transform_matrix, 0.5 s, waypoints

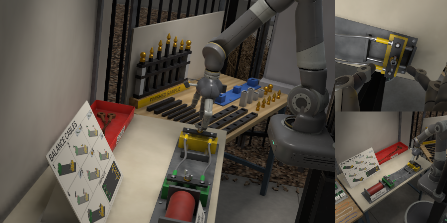R 405 -127 977, 2 3 -100, 9 -100 -3, 74, tips 0 -50 176, 30 125 157, 0 48 178, -30 117 163. Camera 548 1756 1751, 0 -93 -38, -99 -5 13
matrix: 0.996 0.091 0.018 0.405 0.090 -0.996 0.027 -0.127 0.020 -0.025 -0.999 0.977; gripper: 0.074; thumb: 0.000 -0.050 0.176; index: 0.030 0.125 0.157; middle: 0.000 0.048 0.178; ring: -0.030 0.117 0.163

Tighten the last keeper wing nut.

matrix: 0.748 0.661 -0.063 0.391 0.664 -0.744 0.078 -0.103 0.005 -0.100 -0.995 0.984; middle: 0.000 0.047 0.177; ring: -0.030 0.124 0.157
